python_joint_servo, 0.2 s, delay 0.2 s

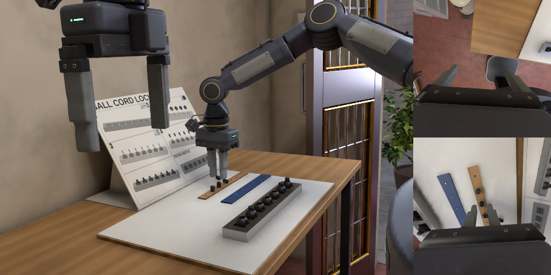R joints 15 58 18 64 -40 63 -63, 609 -260 55, 0 0 -100, 98 -22 0, 23. L joints -4 9 -14 92 -18 77 -6, 417 341 297, 0 0 -100, 0 -100 0, 110. Torso joints 508. Camera 151 675 369, 45 -87 -20, -89 -45 -5
right.servo_j([0.257, 1.016, 0.311, 1.125, -0.698, 1.098, -1.091])
right.gripper.move(0.023)
left.servo_j([-0.078, 0.158, -0.244, 1.604, -0.316, 1.337, -0.096])
left.gripper.move(0.110)
torso.move(0.508)

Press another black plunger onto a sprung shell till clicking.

right.servo_j([0.261, 1.048, 0.298, 1.125, -0.709, 1.063, -1.085])
